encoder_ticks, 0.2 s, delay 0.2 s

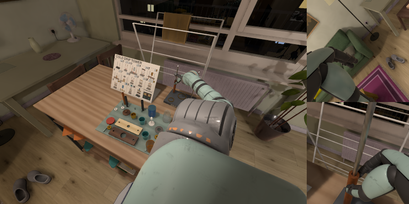R joints -21 52 34 64 57 -40 69, 219 -814 134, 55 -2 -83, 0 -100 2, 4, tips 13 28 104, 13 51 106, 5 38 53. L joints 81 86 -47 106 118 -103 73, 461 317 527, 0 0 -100, -100 0 0, 81, tips 13 10 103, 18 -89 104, 3 -90 105. Torso joints 424. Base. Head -63 46. Camera 30 -74 698, 31 -62 -72, -89 -46 0
1807,2645,2438,2773,2696,1598,2828,4,13,28,104,13,51,106,5,38,53,2973,3027,1517,3254,3395,876,2881,81,13,10,103,18,-89,104,3,-90,105,424,0,0,2048,1332,2569

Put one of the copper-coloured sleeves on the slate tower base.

1823,2637,2426,2745,2690,1623,2806,0,14,39,100,15,39,101,5,37,54,2972,3028,1517,3254,3395,877,2880,81,13,10,103,18,-89,104,3,-90,105,424,0,0,2048,1334,2569
